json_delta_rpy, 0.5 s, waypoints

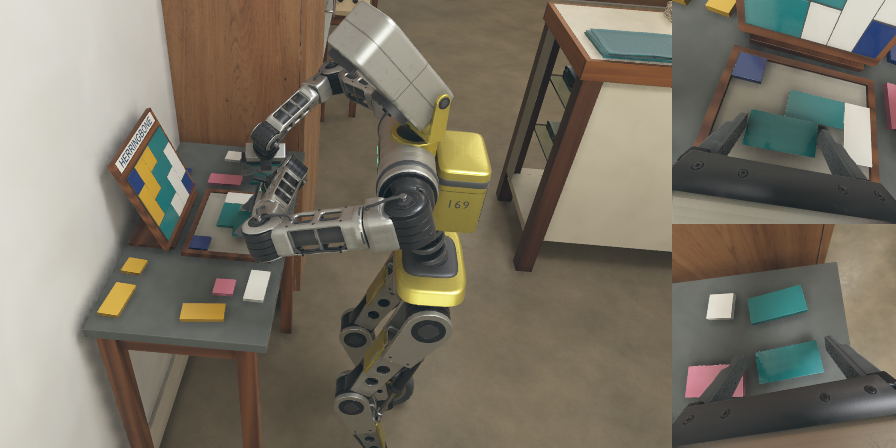R 422 -347 43, 9 -54 -84, -99 -16 0, 109. L 439 -91 46, 61 1 -79, 1 -100 0, 98. Base. Camera 167 1082 1017, 2 -77 -63, -100 -7 6

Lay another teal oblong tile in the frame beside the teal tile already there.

{"right": {"position": {"x": -0.4, "y": -1.4, "z": -9.8}}, "left": {"position": {"x": -0.5, "y": -0.4, "z": -9.6}, "rotation": {"roll": -0.1, "pitch": 0.0, "yaw": -0.1}, "grip": 0.84}}
